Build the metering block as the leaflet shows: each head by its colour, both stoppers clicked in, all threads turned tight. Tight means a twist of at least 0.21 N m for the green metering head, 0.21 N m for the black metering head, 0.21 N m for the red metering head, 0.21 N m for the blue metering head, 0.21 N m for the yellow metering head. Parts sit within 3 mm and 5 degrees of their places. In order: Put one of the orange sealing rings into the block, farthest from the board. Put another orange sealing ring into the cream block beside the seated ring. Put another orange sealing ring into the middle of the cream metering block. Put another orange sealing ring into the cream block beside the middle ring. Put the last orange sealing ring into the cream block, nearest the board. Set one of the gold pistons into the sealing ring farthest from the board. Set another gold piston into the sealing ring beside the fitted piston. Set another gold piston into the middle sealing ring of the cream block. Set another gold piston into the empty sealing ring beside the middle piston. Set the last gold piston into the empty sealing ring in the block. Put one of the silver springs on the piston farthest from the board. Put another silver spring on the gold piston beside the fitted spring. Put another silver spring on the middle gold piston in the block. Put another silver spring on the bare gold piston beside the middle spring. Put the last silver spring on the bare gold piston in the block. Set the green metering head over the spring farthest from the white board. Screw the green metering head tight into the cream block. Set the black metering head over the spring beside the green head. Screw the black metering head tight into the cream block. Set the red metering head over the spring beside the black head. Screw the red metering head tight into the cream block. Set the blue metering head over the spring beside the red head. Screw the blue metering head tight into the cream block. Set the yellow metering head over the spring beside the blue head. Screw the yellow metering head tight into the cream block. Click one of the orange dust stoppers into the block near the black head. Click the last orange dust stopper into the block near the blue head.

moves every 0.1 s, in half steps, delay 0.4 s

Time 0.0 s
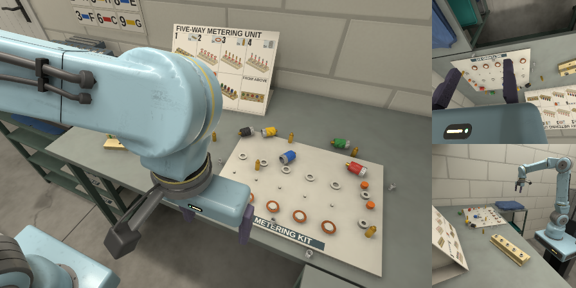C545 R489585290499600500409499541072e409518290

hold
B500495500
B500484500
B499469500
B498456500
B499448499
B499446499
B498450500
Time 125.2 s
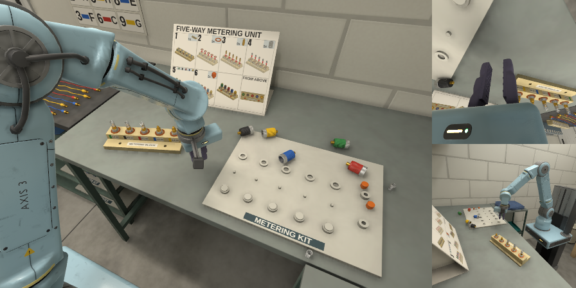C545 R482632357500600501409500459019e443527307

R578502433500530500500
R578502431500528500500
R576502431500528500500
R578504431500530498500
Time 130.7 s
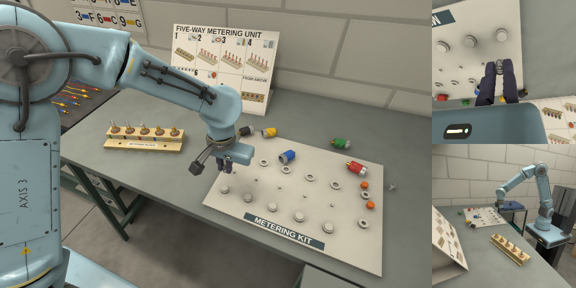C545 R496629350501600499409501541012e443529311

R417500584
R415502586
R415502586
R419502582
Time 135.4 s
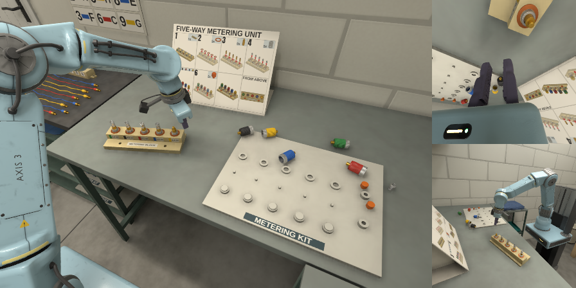C545 R470626393511599505459500591019e419541331

R578498469512552497500
R578498469514552497500
R580498469514552495500
R578500471514552497500
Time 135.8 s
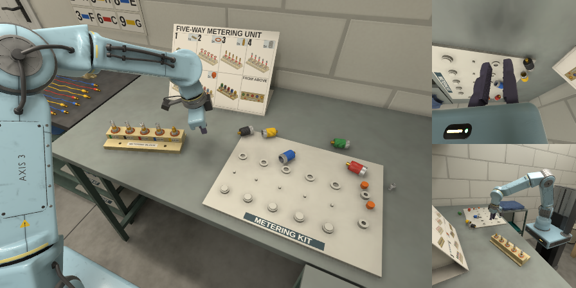C545 R487625386517598506500494600019e422543333

R578498471516552497500
R580500469516550497500e532524521
R578500469516550497500
R580500469516552497500
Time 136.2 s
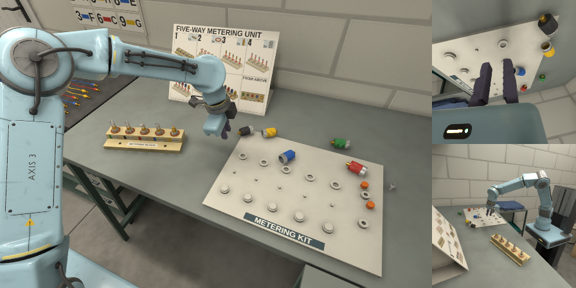C545 R505624380523597507538484591019e428546336

R580500469518550496500
R578500469520550496500
R578500469520550498500
R580500469520550498500
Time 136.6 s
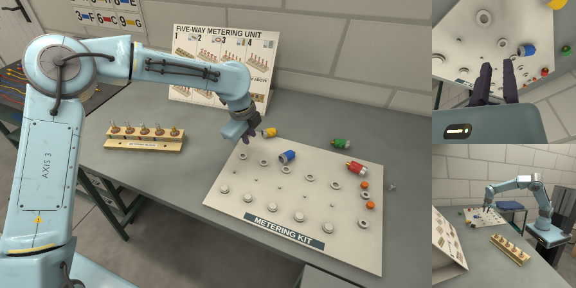C545 R522624373528596509570474567019e435551340

R580502469522550498500
R578502471522548498500
R580502469522548498500
R580502469524548498500
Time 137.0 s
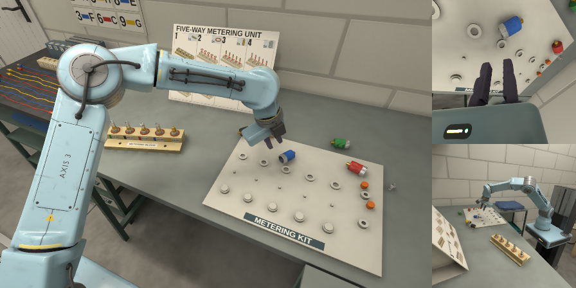C545 R539624367533594510589465531019e445557343

R578502471524548498500
R578504471524548498500e558544497
R578506471524548498500e560546493
R580506469526546498500e563544486
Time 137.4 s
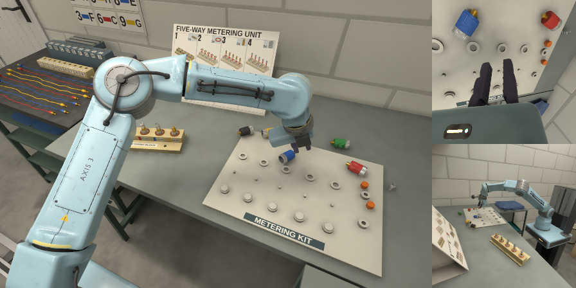C545 R557625360539592511592463490019e458564344

R580508469528546497500
R578510471528546499500
R578512473528546499500
R580518473528544497500
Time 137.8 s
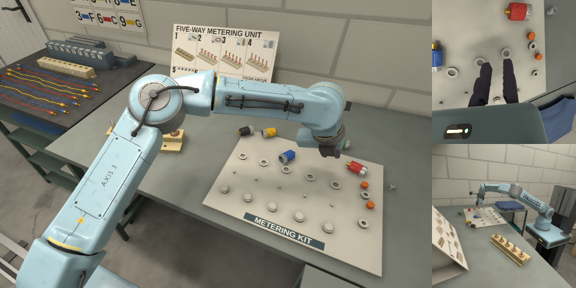C545 R575626354544589512580467450019e471573343

R578526475528542497500
R568536480526538500500
R559548487520530500500
R546552494514518499500
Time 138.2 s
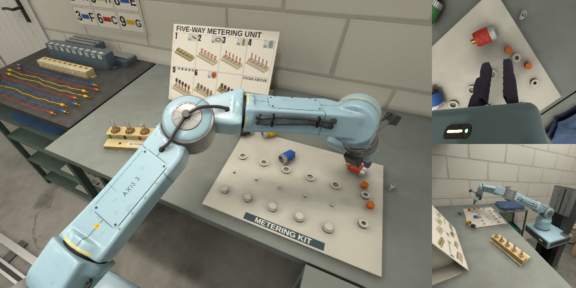C545 R592628347549586514556481420019e486583337

R530548499506508497500
R516534505
R509518505
R502506502
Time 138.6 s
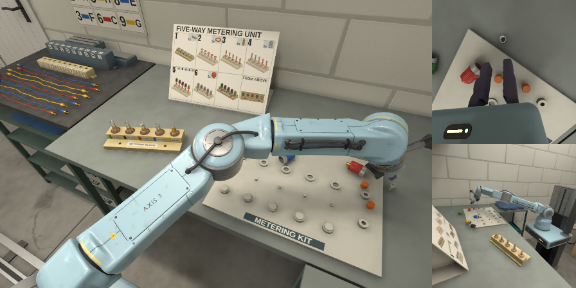C545 R608636343553584515531497405019e500594329

hold
hold
R500500500
hold
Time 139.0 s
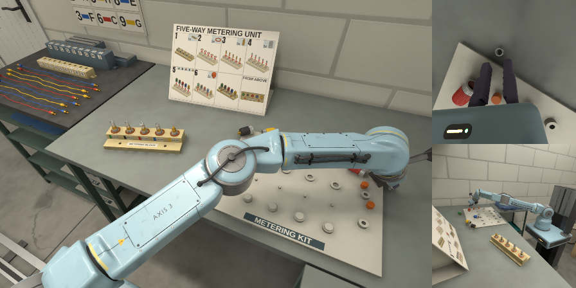C545 R612644343554583515527500404019e504601326

R504504500
R510514501
R514520503
R514520505
R514520505
R516522503
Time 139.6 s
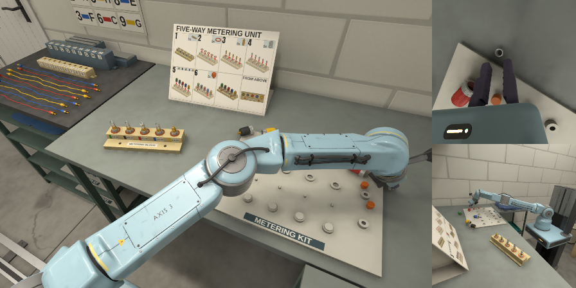C545 R612645343554583515527500404019e504601326

R512518503
R506512503
R502504504
hold
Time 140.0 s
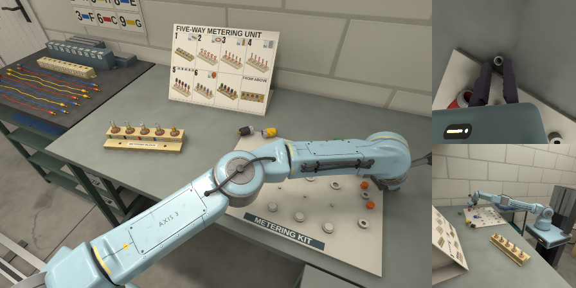C545 R616649344554583515527500404019e508606321

hold
hold
R500500502500500500491
hold
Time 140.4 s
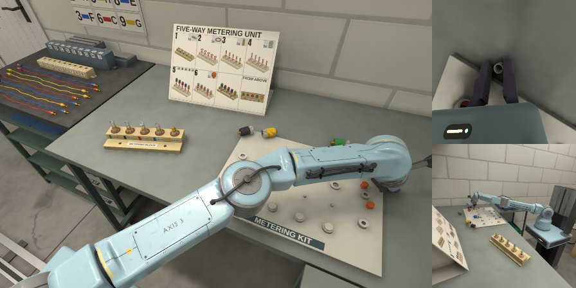C545 R617652345554583515527500404019e511609318

hold
hold
R500490500
R500470500500500500497
R492448501500498500500
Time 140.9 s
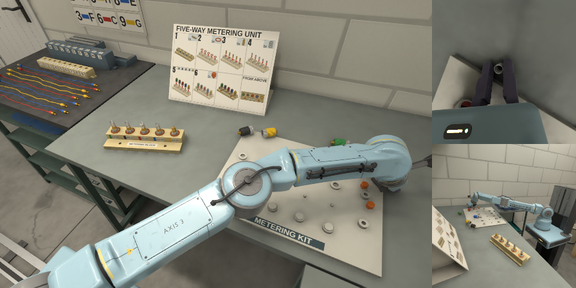C545 R617652345554583515527500404013e511609318

R480434506500496502500
R463434515500494502500e464452541
R446450521500492502500e442452566
R432464528498490502500
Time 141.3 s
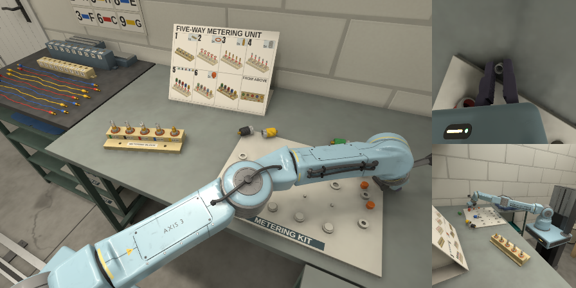C545 R617649345554583515527499404013e511607317

R418472529498488502500
R405480533498484502500
R395486540498484504500
R391490542498484504500e404450551
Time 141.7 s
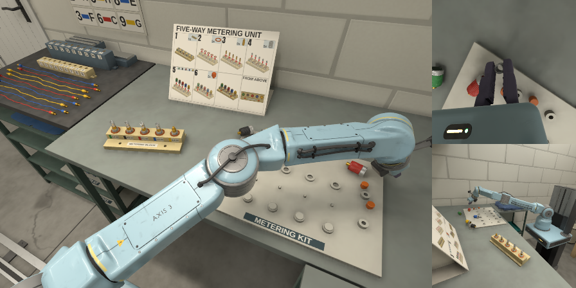C545 R610636348552583518532500405013e503597326

R389494542498482504500e404456545
R389494542498482502500
R389496540498484502500
R389498542498484502500
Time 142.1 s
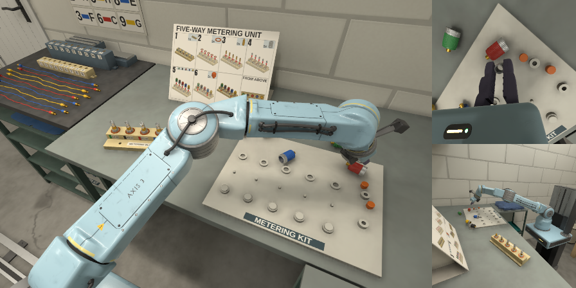C545 R590631355549584523542500409013e483584340

R387498542498482502500
R389498542498482502500e407468510
R389500542500484502500e408472506
R389500542500484502500e408474502
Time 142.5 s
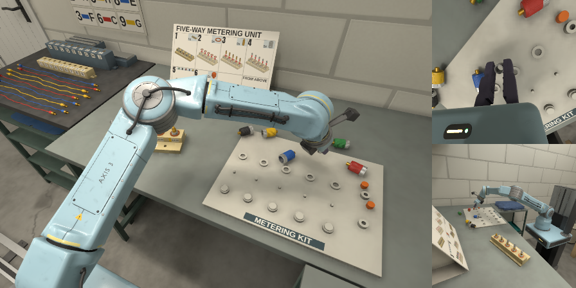C545 R565629364544585528553500415013e462574348

R389500540500482502500
R389502542500482500500
R389502542500484500500
R389500542500484500500
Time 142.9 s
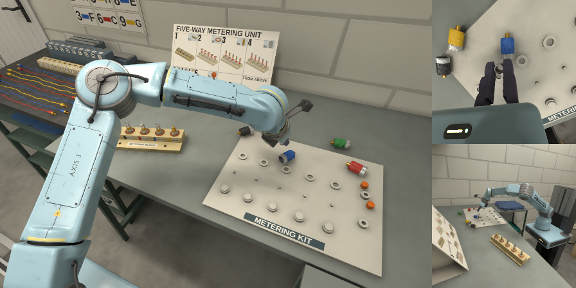C545 R541629373540586533564500423013e441566350

R391500540502482500500
R391502540502482500500e416492481
R389502540502484500500
R389502542502484498500
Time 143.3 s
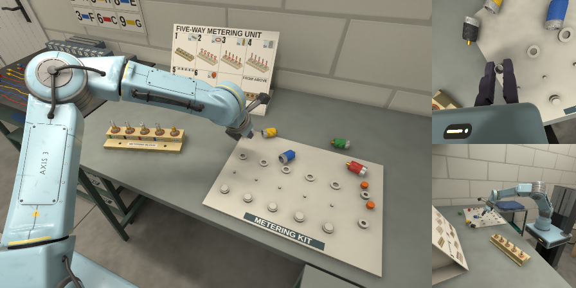C545 R516629381535586538574500432013e421560348

R391502540502482498500
R393504540502482500500
R407502535502484500500
R418502531502486498500e446508481
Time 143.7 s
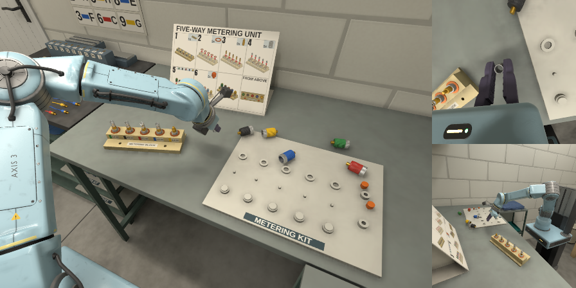C545 R491629390530585544582501443013e403558344

R440506523502490498500e459512490
R459512516502494500500e473510494
R480512506
R494510503500498500500
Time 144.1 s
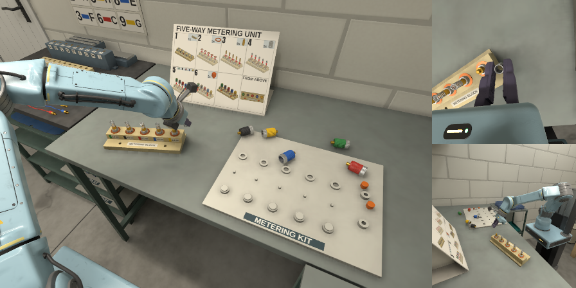C545 R468629398525584549589500454013e388557338

hold
R502502500
hold
hold
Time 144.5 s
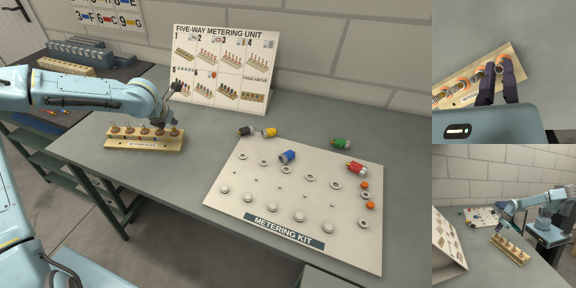C545 R459631402523583551591500458013e381560336

hold
R500502502
R502506502500500498500
R502512502
R500514500
R500512500
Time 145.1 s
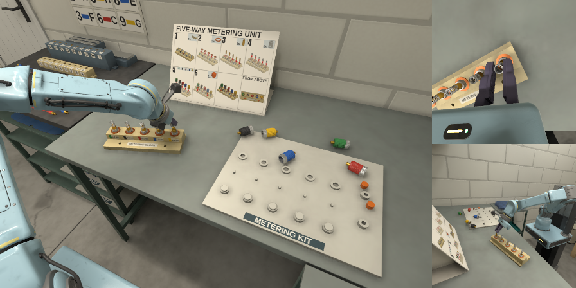C545 R459632402523583551591500459013e382560337

R500508500
R500506500
R500504500
hold
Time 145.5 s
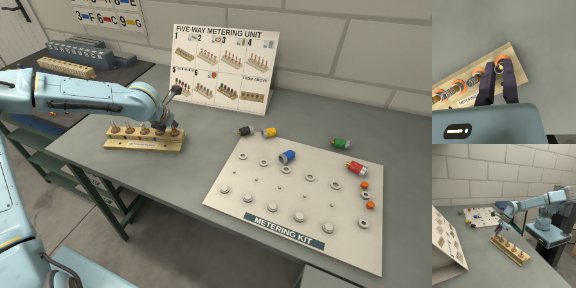C545 R459634402524583551591499459013e382562338

hold
hold
R500500500500500500523
hold
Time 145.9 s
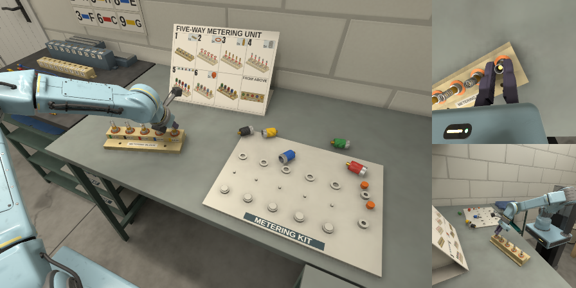C545 R459635402524583551591499459013e381562338

hold
hold
hold
hold
R500498500
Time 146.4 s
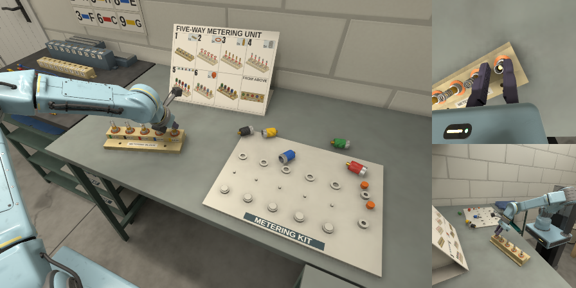C545 R459635402524583551591499459027e382562338

R502496500
R504484500
R504468498500498498500
R512462497495488490500
R528466495488472479500
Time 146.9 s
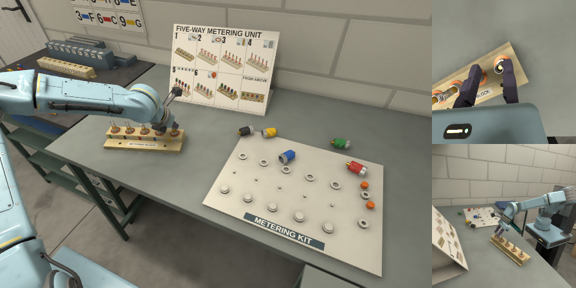C545 R459635402524583551591499459036e382562338

R542476494481460470500
R549484492477454466500
R551490491477452464500
R555492491475450464500
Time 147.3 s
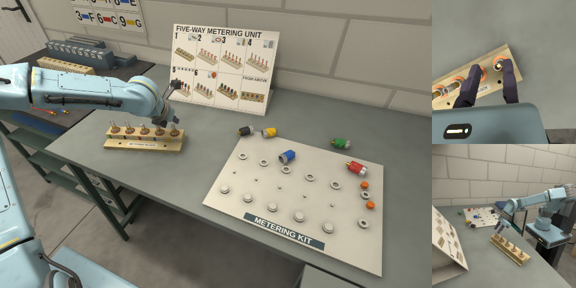C545 R461629401525583550594493465036e383559336

R555494491473448464500
R556496493473448464500e541492508
R553496491473450466500e539494509
R555496491471448466500
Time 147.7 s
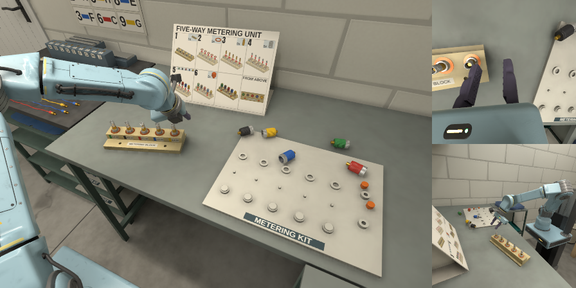C545 R472625400530584546594465503036e391554337

R557496491471448466500
R555498491469448467500
R553498491469450469500
R555498491467450471500
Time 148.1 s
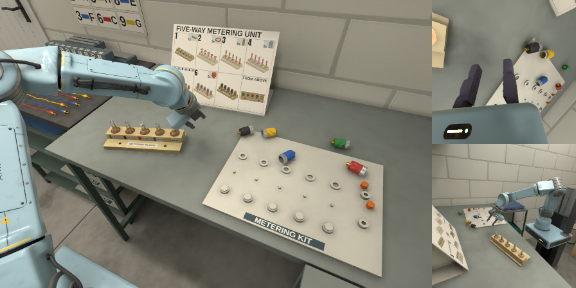C545 R484624398535584541572448546036e400552338

R557498491467448471500
R555498491467448471500
R555498491465450471500
R555500491463450471500
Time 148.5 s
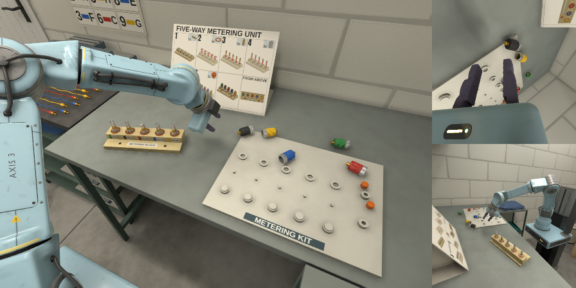C545 R497624396540584536533450580036e410550339

R555500491463450473500
R555498491464450475500
R557500491464452475500
R555500491462452475500e539510507
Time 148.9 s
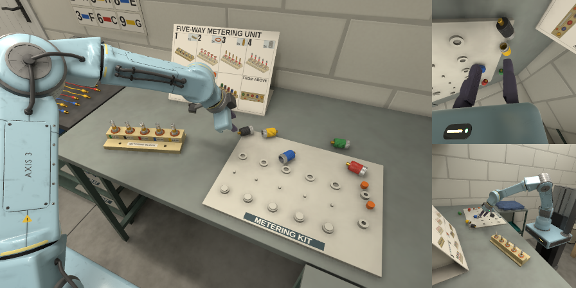C545 R509624394546584531488471595036e421549339

R555500491462452475500e539512505
R557500491460450478500e542510502
R557500491460452478500
R555502491458452478500
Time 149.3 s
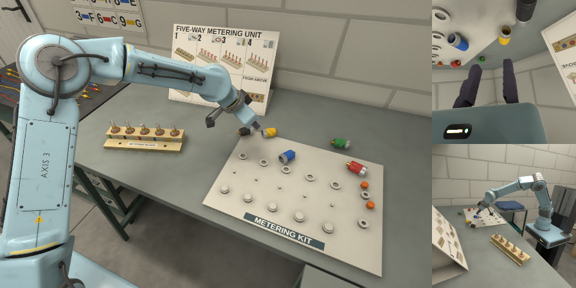C545 R522624392551582526450503587036e431549339

R555502491458452480500
R557502491456452482500
R557502491456452482500
R556502493456452482500
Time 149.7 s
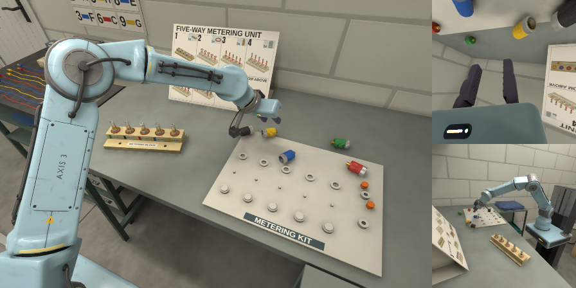C545 R534624391556580521426537556036e440552340

R557502491454454482500
R557504491454454482500
R558506493454454484500
R557506491454456484500
